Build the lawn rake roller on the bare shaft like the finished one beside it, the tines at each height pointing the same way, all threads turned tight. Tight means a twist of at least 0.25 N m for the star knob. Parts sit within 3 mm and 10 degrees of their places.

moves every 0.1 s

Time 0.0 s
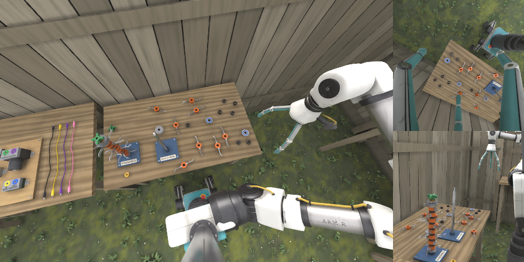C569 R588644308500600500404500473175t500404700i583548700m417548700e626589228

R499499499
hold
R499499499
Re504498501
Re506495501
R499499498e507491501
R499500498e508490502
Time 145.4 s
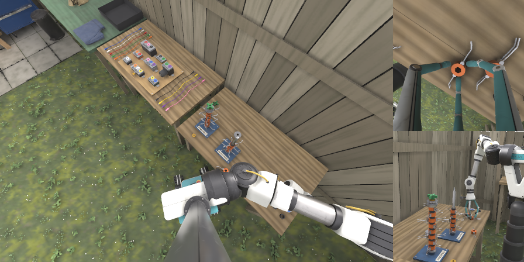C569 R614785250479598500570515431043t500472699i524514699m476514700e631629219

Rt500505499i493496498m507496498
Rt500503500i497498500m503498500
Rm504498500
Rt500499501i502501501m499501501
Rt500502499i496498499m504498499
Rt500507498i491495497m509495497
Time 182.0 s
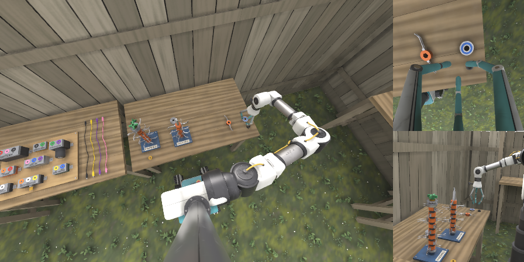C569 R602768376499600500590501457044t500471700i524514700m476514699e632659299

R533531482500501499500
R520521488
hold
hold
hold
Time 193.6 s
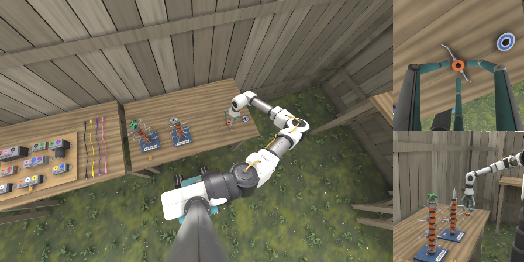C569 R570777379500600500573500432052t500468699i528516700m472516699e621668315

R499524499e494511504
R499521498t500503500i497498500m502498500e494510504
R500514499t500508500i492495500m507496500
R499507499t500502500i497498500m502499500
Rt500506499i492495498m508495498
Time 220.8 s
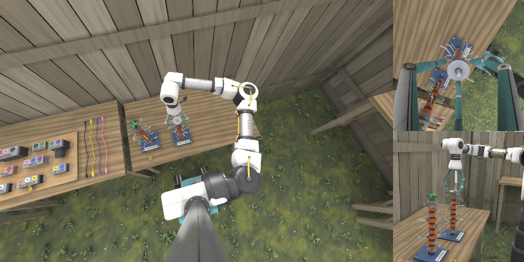C569 R472712349500600500521500402071t500458699i536521699m464521699e560649352

R499482498t500502501i498499501m502499501
R499475498t500503500i496498500m504498500
R499474498t500507500i490494499m510495499
R499480499t500501500i498499500m502499500
Ri502501500m498501500
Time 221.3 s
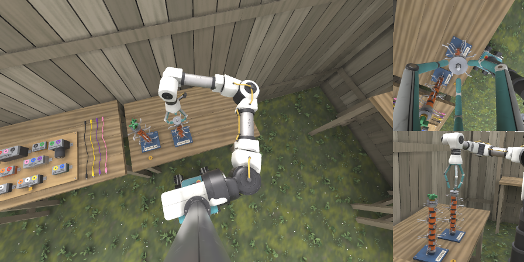C569 R472704349500600500521500402059t500463699i530518699m470518699e559645352

hold
hold
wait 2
Rt500497501i503501501m497502501
Rt500483503i515508503m485508503
Rt500469503i526515503m474515503
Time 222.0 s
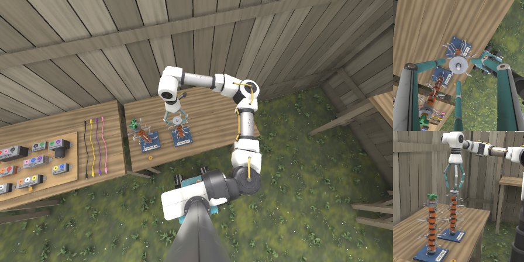C569 R472703349500600499521500402086t500450702i543524702m457525701e559644352

Rt500454500i540523500m460523500
Ri529517498m470517498
Ri519512497m481511497
Rt500490498i510506498m490506498
hold
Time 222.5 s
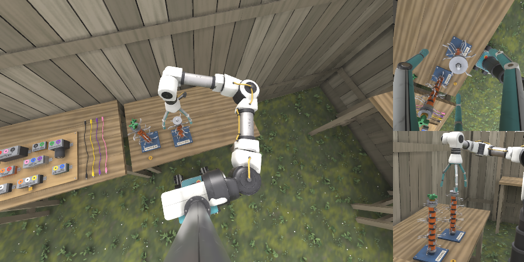C569 R472703349500600500521500402175t500406700i582547700m418547700e559644352

hold
R500493498t500506500i494496500m507496500
R500487498501500500500t500512500i490494500m511494500
R499481498t500511500i490495500m510494500
R499481498t500510500i491495500m509495500
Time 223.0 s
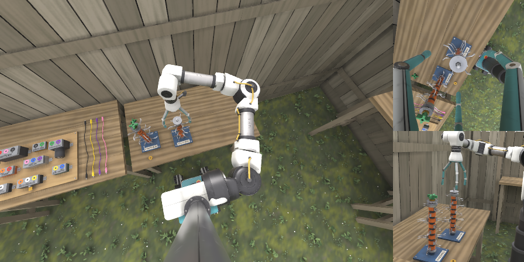C569 R472700349500600500521500402157t500415700i574542700m427542700e559643352

R499486498t500511500i490495500m510494500
Rt500511500i491494500m510494500
Rt500510500i491494500m510494500
R499497499t500511500i491494500m510494500
R499498499t500511500i490495500m510494500
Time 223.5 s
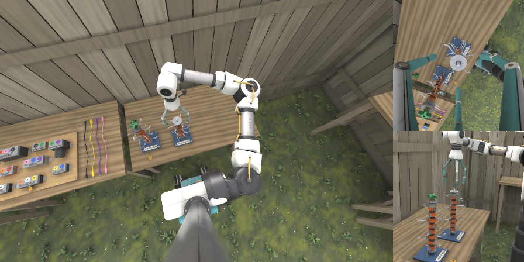C569 R472697349500600500521500402119t500434700i558533700m444532700e559641352

Rt500511500i490495500m510494500
Rt500511500i490495500m510494500
Rt500511500i490494500m510494500
Rt500511500i490494500m510494500
Rt500504500i491495500m504498500
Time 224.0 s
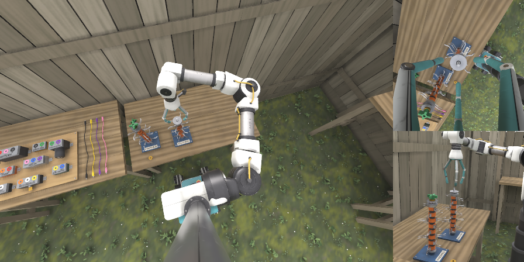C569 R472697349500600500521500402083t500452700i542524700m459523700e559641352

Rt500505500i496497500m504498500 B499503498
Rt500503499i498499499m503498499 B496511494
Rt500508499i493496499m509495499 B492521490
Rt500501500i499500500m501500500 B488530486
R494498496501500499500 B485538482
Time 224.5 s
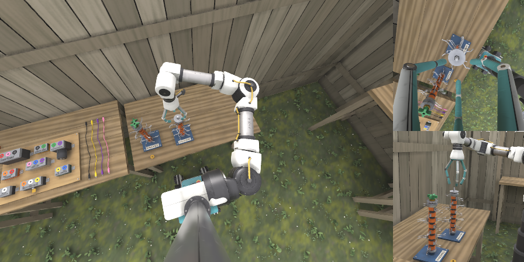C569 R469697348499600500521500402071t500457699i536521699m465520699e555641353

R495499497t500498500 B483545479
B481551476
B479556473
B478560471
B477563469
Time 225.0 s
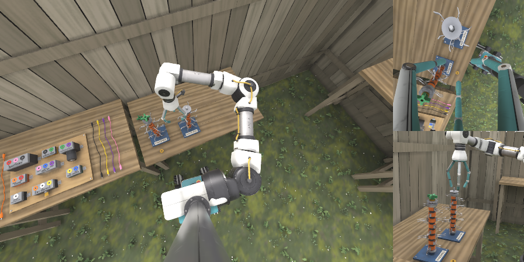C569 R470697349500600501521501402075t500456699i538522700m462522699e557641355

B476565469
B476565469
B477563469
B478561470
B479557473
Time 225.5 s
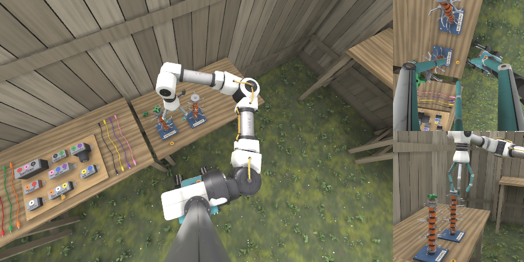C569 R472697349500600501521501402075t500456699i538522700m462522699e559641355

B480552475
B483546478
B485539481
B488531485
B491522489
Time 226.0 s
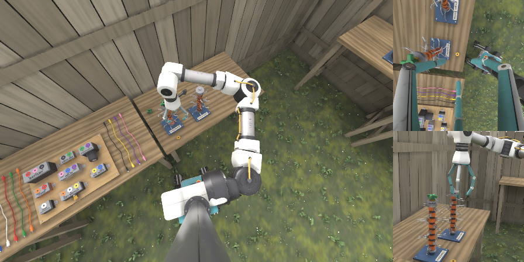C569 R473697350500600501521501402075t500456699i538522700m462522699e561641353

B495513494
hold
hold
hold
hold
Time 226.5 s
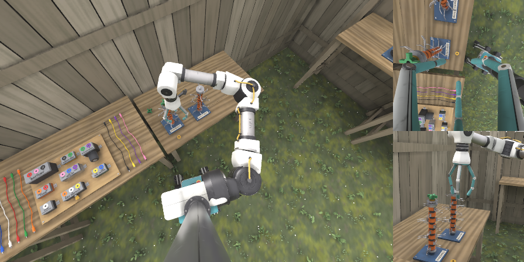C569 R473697350500600501521501402075t500456699i538522700m462522699e560641352

hold
hold
R498510493500503500500
R499522489500507501500t500503498i498498496m502498496
R501540484500512502500t500508483i493495481m507496481
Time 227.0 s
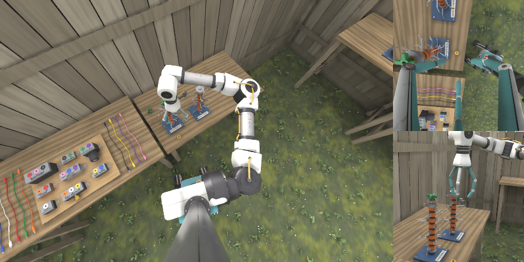C569 R472701348500600501517501401070t500458698i536521697m464520697e559642352

R501552481499517504500t500513469i489493469m511494469
R501561480499521504500t500511473i491495474m509495474
R500563481500523505500t500501499i500500499m500500499
R499565483500524505500t500503499i497498498m503498498
R498565486500524505500t500500498i501501500m498501500
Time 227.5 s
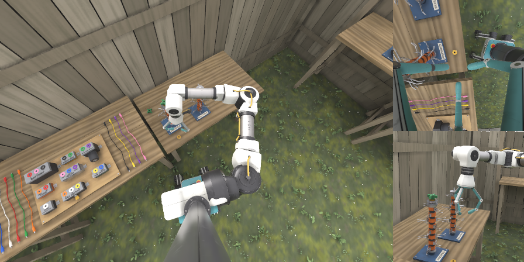C569 R472725341494600501488501401045t500471674i525514673m475514673e563655352

R497567490500523505500t500503494i497499494m503498494
R496569493501522505500t500503498i496498498m504498498
R494570496501517504500t500506497i493496496m507496496e503538493
R493570499501512503500e499536493
R491570504501507502500t500498499i503502499m497501499e495534493
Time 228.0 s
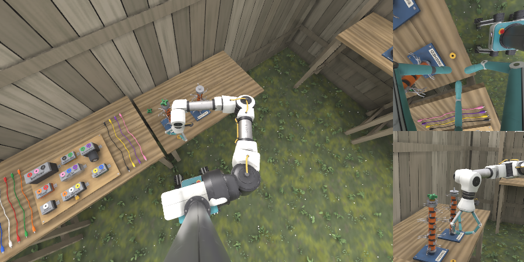C569 R470753340489599504464500407032t500476667i519511667m481511667e565671350

R490570509
R488568514
R487565518t500499500
R487555520
R489543519
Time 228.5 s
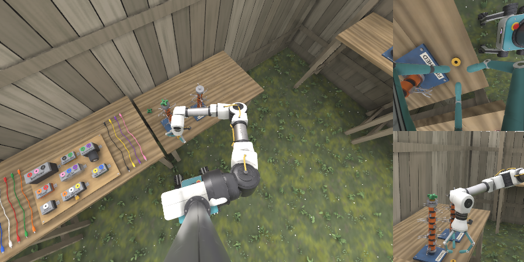C569 R465778346489599504462500407042t500473668i524514668m476513667e560684347

R493527513
hold
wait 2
R499499499
hold
R499501499
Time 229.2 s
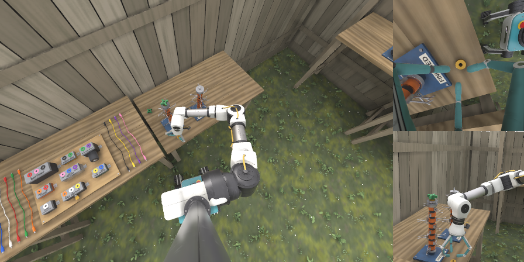C569 R464784349489599505462500407042t500472668i524514668m476513667e558687346

R501509498
R503520497
R503528497
R502530497t500503500i498498500m503499500
R501523498t500509500i493496500m507496500e497509497
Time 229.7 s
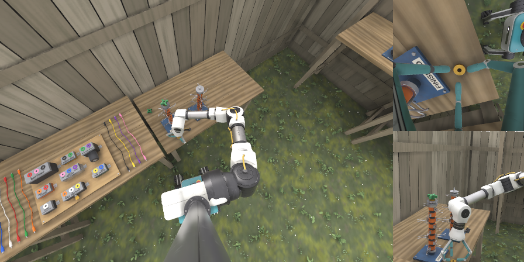C569 R465791349489599505462500407041t500473668i523514668m477513667e557691344

Rt500501499i499499499m501500499
Rt500504498i495497498m505498498
R500501499t500504500i497498500m503498500
Rt500504501m503498501
Rt500504501i497498502m503498501
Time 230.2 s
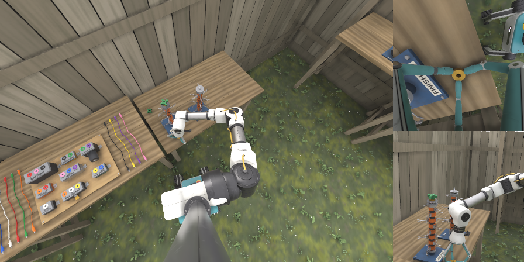C569 R465794349489599505462500407027t500481667i517510666m483510667e557691344

Rt500501499i499499500m501499499
Rt500503497i497498498m504497497
R500499500t500505496i494496496m507496495
R502489500m507496496
R505475501t500505498m507497497
R511457503t500503499i495498498m505498499
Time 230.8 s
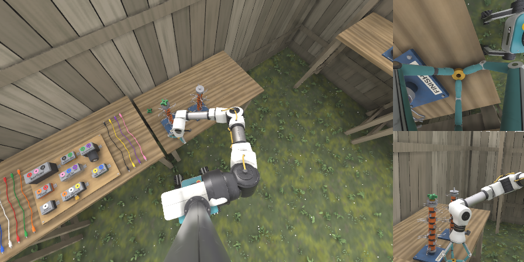C569 R466792349489599505462500407024t500482666i517509666m484509666e558690344

R516444505t500502500i496498499m503498499
R521436507
R524433510m504498498
R526432513i495498498e532462504
R526433515t500503498i494498497m505498497
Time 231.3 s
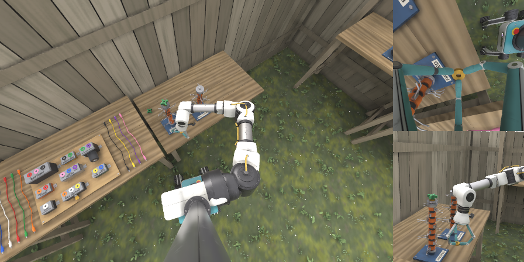C569 R474768352488599505462500408024t500482666i517509666m484509667e569678347

R525433518t500504498i493497496m506497497
R525434520
R524434523
R523435525
R521436528
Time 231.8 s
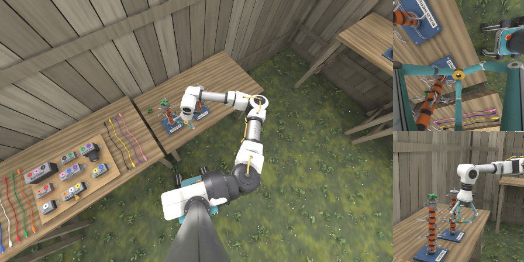C569 R484743361488599505462500408024t500482666i516509666m484509667e580665347

R520437531
R520438535
R519440538e509471498
R518444543500500499500
R517447547
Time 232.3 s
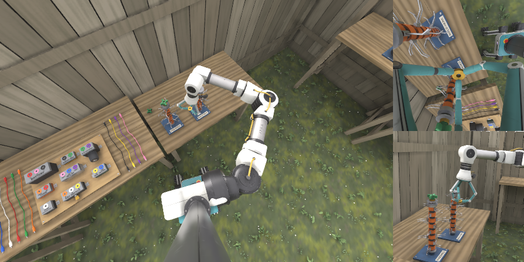C569 R491719375489599505462500407024t500482666i516509666m484509667e584653346

R516454552
R517461556t500501500i495498497m505499498
R519475560
R521488561
R520500553
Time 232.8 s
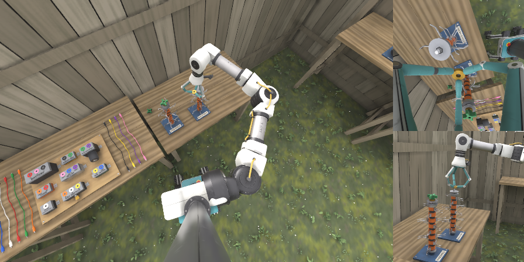C569 R499706398489599504462499407024t500482667i516509666m484510667e580648347

R518508542t500502499m505498497
R513508525t500503499i494498498m505497497
R507505512
hold
Rm506497497
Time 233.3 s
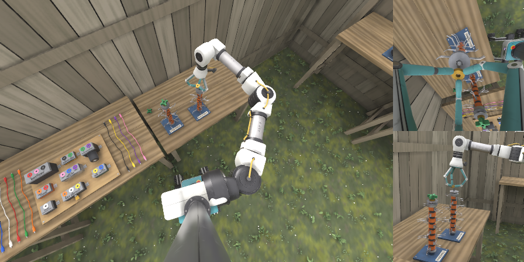C569 R504708409489599504462500407024t500482667i516509666m484510667e578648348

Ri494498497
Rm506496496
R499498498t500504498
R499494498
R499490498m507496496
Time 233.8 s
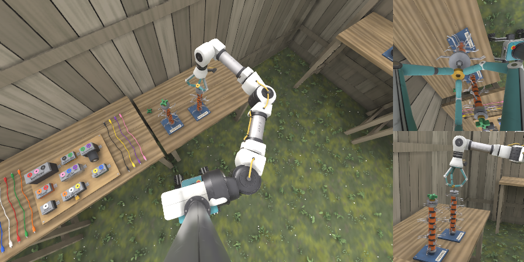C569 R504708409489599505462500407024t500482666i516509666m484510667e578648348

hold
hold
R499496499
hold
R499498499
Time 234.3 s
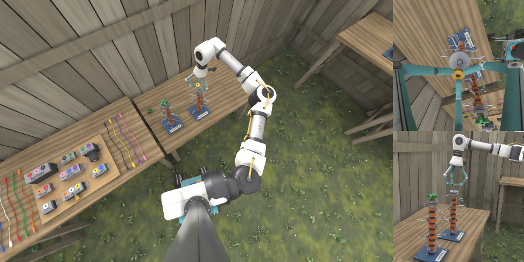C569 R504706409489599505462500407024t500482666i516509666m484510667e578647348

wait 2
R503500499
R508501499
R512503499
R512503499
R509502499
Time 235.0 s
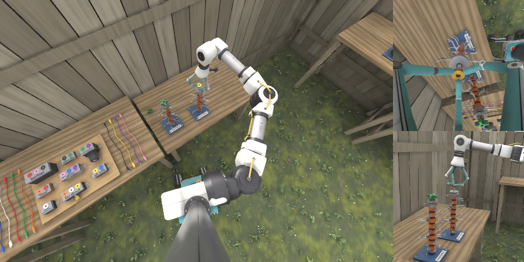C569 R507707409489599505462500407024t500482666i516509666m484510667e580648347

hold
hold
hold
hold
R499504498
R499510498
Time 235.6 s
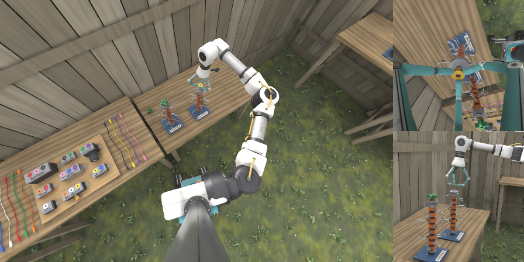C569 R508708409489599505462500407024t500482666i516509666m484510667e581648346

R499515498
R500515498t500502500i495498498m505496497
R500513498t500501500i498499500m502499500
R500512499t500501500i500500501m500501503
Rt500500499i502501501m499502504
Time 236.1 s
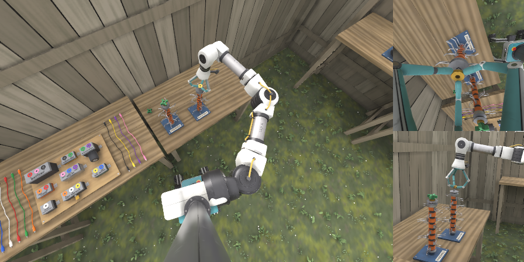C569 R508711410488599505462500407025t500480667i515509665m484509663e582650347

Rt500498499m499501502
Rt500496500i503502500m499500500
R500498498t500494500i505503500m496502499
Rt500494501i506503501m495502500
Rm495502500
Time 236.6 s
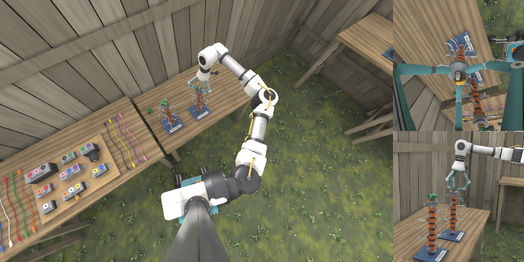C569 R508714409489599505462500407035t500476666i520512666m479513667e582651347

Rm498501500
Ri501501500
R500498497
R504494492m500499500
R509490486t500502500i498499500m502498500
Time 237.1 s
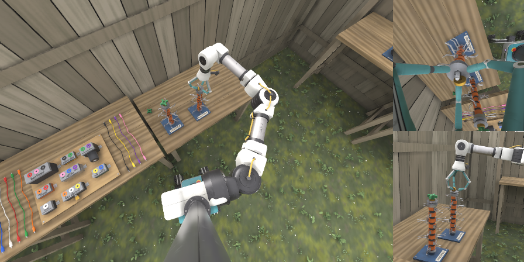C569 R509714409489599505462500407042t500473667i523514667m476514667e582651346

R516482477i498499499
R521478470t500504498i495497498m505497498
R521477470t500501500i499499500m501500500
R518481474t500500501i501500501
R511487483
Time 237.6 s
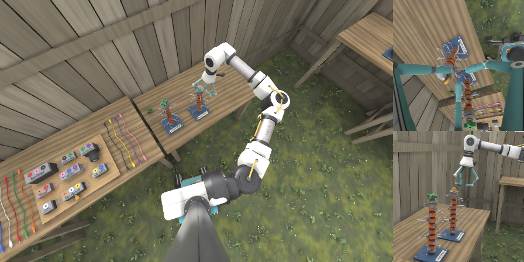C569 R516706400489599505462501407035t500476667i521512667m479512667e592649342

Ri501501501
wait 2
R500498498
hold
Rt500499500m499500501
Rt500491510i506503509m494503509
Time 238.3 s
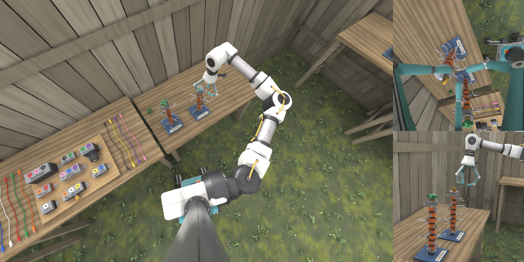C569 R517705398489599505462500407037t500475668i522513668m478513667e594648340

Rt500469526i525515526m474515526
Rt500445530i547527531m453527531
Rt500447519i552530520m448530520
Rt500468506i533519506m467519506
Ri514508500m486508500
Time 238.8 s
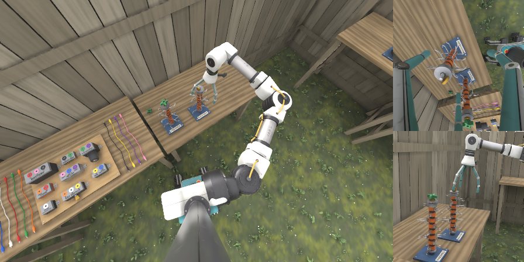C569 R517705398489599505462500407170t500411700i580546700m420546700e594648340

Rt500492500m497502500
Ri501501500
R499498499t500502500i498499500m502499500
R499491499499500498500t500512500i493496500m507496500
R498482499499500497500i491494499m510494499
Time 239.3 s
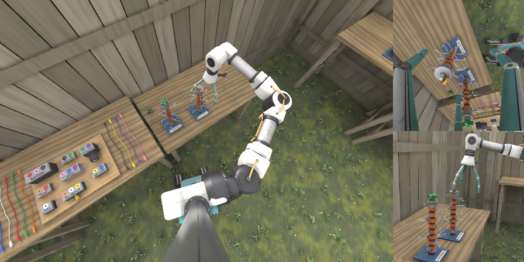C569 R517705398489599504462500407170t500410700i580546700m420546700e594648341

R497470499498500494500t500510499i491495499m509495499
R496461499497500492500t500510499i491495499m509495499
R496461499497500492500t500511499i490494500m511494500
R497466499497500493500t500512500i489494500m511493500
R498478498t500513500i489494500m512493500
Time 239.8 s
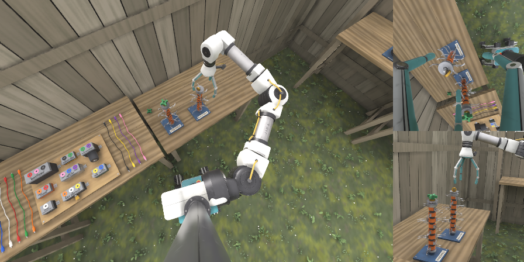C569 R517692398498600501462500407132t500429699i563537699m437536699e586641344

R499488498t500513500i489494500m511493500
Rt500512500i489493500m512494500
Rt500513500i489493500m512494500
Rt500513500i489494500m511494500
Rt500511500i489494500m510494500
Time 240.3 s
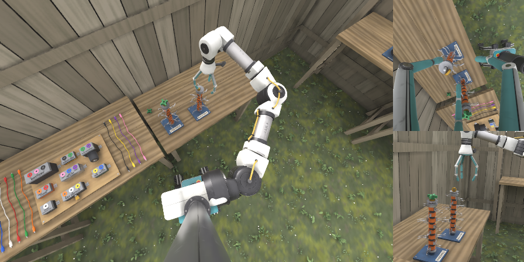C569 R517689398500600500462500407090t500450699i546526699m455526699e585639344

Rt500505500i495497500m504497500
Rt500502500i496497500m504498500
Rt500504500i496497500m504497500 B500499501
Rt500501500i498499500m502499500 B502496507
B504490518
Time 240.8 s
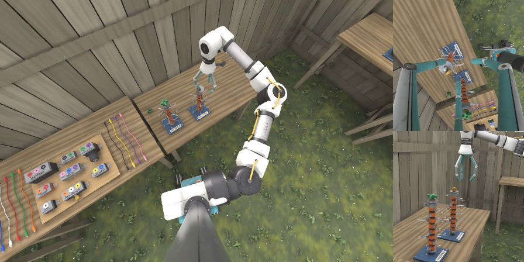C569 R517689398500600500462500407074t500457699i538522699m463522699e585639345

B507483531
B510477543
B514472553
B516468562
B518464570
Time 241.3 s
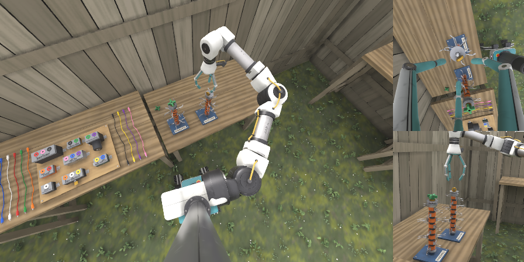C569 R519689398500600500462500407075t500457699i538522699m463522699e587640345

B519462575
B520462577
B520462576
B519463573
B517465569
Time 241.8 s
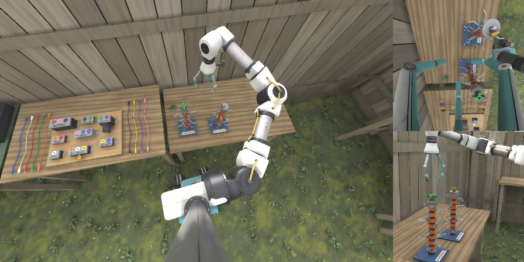C569 R517690397500600500462500407075t500457699i538522699m462522699e584639344

B516469562
B513473553
B510478543
B507484531
B505491518
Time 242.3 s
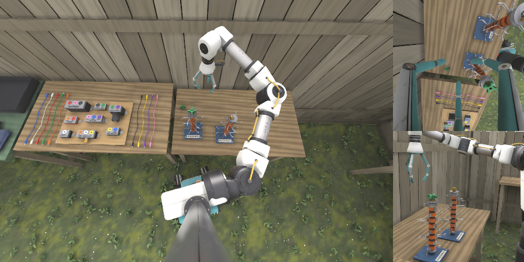C569 R516689397500600500462500407075t500457699i538522699m462522699e583639344

hold
hold
hold
hold
hold
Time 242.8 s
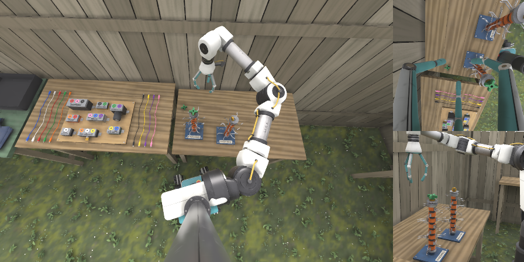C569 R516689397500600500462500407075t500457699i538522699m462522699e584639345

hold
hold
hold
hold
R493509501
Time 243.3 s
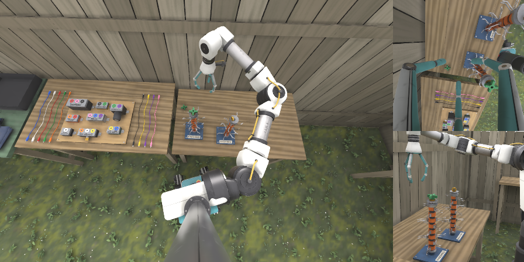C569 R517689398500600500462500407075t500457699i538522699m462522699e585639344

R486522504501501500500t500503500i498499500m502499500
R477539508502502500500t500505500i496498500m504498500
R470550511502503501500
R465558512503504501500t500503500i496498500m504498500
R463561512503505501500t500504500i495497500m504497500
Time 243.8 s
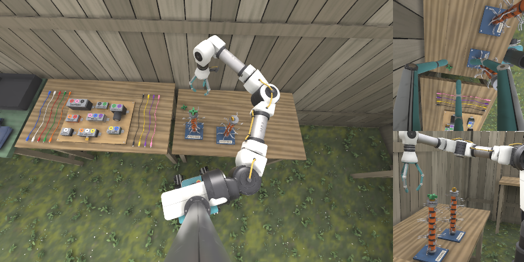C569 R509704401499600501460501409066t500461699i534520699m466520699e579646347

R463563512503505501500t500501500i499499500m501499500
R463564512504505501500t500504500i496498500m504498500
R464564512504505501500t500499500i501500500m499500500
R464564512504505502500
R464564512504505502500
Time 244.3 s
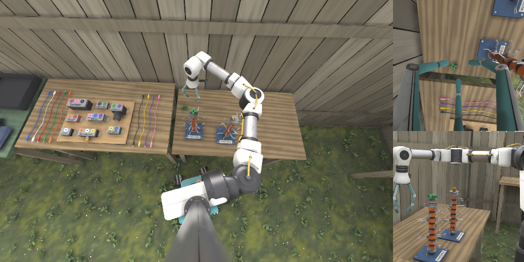C569 R496727406499600505454504411059t500464699i531518699m469518699e568657350

R465565512504505501500
R465565512504504501500
R465565512504504501500
R467566511504504501500
R469565510503504501500
